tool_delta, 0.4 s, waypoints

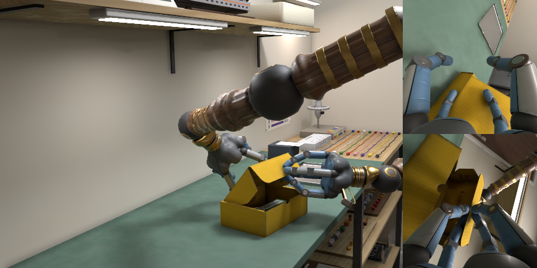R 239 323 1208, -99 -11 -1, 11 -95 30, 9, tips 0 -14 179, 16 2 179, 4 15 179, -13 -1 179. L 137 357 1346, 59 64 49, 21 -71 67, 112, tips 0 66 179, 66 0 179, -1 -66 179, -66 0 179. Base. Camera 472, -1 17 99, 100 3 0

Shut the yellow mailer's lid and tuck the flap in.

R491488501502496501520t500487499i511498499m496512498r488501500 L497500501499503504501t500500500i501500500m494500500r500500500 B500500500
